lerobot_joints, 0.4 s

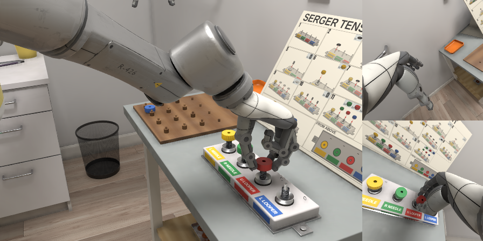R joints 109 86 -126 119 57 -39 76, 641 -389 886, -1 1 -100, 100 -6 -1, 20, tips 16 33 134, 26 68 135, 6 70 136, -12 47 60. L joints 62 77 -23 123 79 -98 55, 584 338 1087, 0 0 -100, -100 0 0, 104, tips 9 10 133, 25 -112 135, 6 -113 135, -11 -113 131. Torso joints 571. Base. Camera 381 -900 1222, 20 89 -41, 97 -24 -4
{"right_j1.pos": 109.2, "right_j2.pos": 85.7, "right_j3.pos": -126.5, "right_j4.pos": 119.1, "right_j5.pos": 57.1, "right_j6.pos": -39.0, "right_j7.pos": 76.2, "right_grip.pos": 19, "right_thumb_x.pos": 15.7, "right_thumb_y.pos": 32.9, "right_thumb_z.pos": 134.0, "right_index_x.pos": 25.7, "right_index_y.pos": 67.9, "right_index_z.pos": 134.9, "right_middle_x.pos": 6.4, "right_middle_y.pos": 69.7, "right_middle_z.pos": 135.7, "right_ring_x.pos": -11.6, "right_ring_y.pos": 46.8, "right_ring_z.pos": 60.1, "left_j1.pos": 62.2, "left_j2.pos": 77.2, "left_j3.pos": -23.4, "left_j4.pos": 123.1, "left_j5.pos": 78.6, "left_j6.pos": -97.9, "left_j7.pos": 54.9, "left_grip.pos": 100, "left_thumb_x.pos": 8.8, "left_thumb_y.pos": 10.0, "left_thumb_z.pos": 133.1, "left_index_x.pos": 24.9, "left_index_y.pos": -112.4, "left_index_z.pos": 134.9, "left_middle_x.pos": 6.5, "left_middle_y.pos": -112.6, "left_middle_z.pos": 135.3, "left_ring_x.pos": -11.3, "left_ring_y.pos": -113.3, "left_ring_z.pos": 131.3, "t1.pos": 571.2, "forward.pos": 0.0, "left.pos": 0.0, "turn_left.pos": 0.0}

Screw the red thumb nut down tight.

{"right_j1.pos": 108.6, "right_j2.pos": 73.5, "right_j3.pos": -121.5, "right_j4.pos": 117.8, "right_j5.pos": 66.3, "right_j6.pos": -74.5, "right_j7.pos": 125.4, "right_grip.pos": 5, "right_thumb_x.pos": 15.6, "right_thumb_y.pos": 48.8, "right_thumb_z.pos": 129.1, "right_index_x.pos": 24.3, "right_index_y.pos": 60.7, "right_index_z.pos": 133.3, "right_middle_x.pos": 6.1, "right_middle_y.pos": 59.7, "right_middle_z.pos": 131.8, "right_ring_x.pos": -11.1, "right_ring_y.pos": 46.2, "right_ring_z.pos": 60.2, "left_j1.pos": 62.2, "left_j2.pos": 77.2, "left_j3.pos": -23.4, "left_j4.pos": 123.1, "left_j5.pos": 78.6, "left_j6.pos": -97.9, "left_j7.pos": 54.9, "left_grip.pos": 100, "left_thumb_x.pos": 8.8, "left_thumb_y.pos": 10.0, "left_thumb_z.pos": 133.1, "left_index_x.pos": 24.9, "left_index_y.pos": -112.4, "left_index_z.pos": 134.9, "left_middle_x.pos": 6.5, "left_middle_y.pos": -112.6, "left_middle_z.pos": 135.3, "left_ring_x.pos": -11.3, "left_ring_y.pos": -113.3, "left_ring_z.pos": 131.3, "t1.pos": 571.1, "forward.pos": 0.0, "left.pos": -0.1, "turn_left.pos": 0.0}
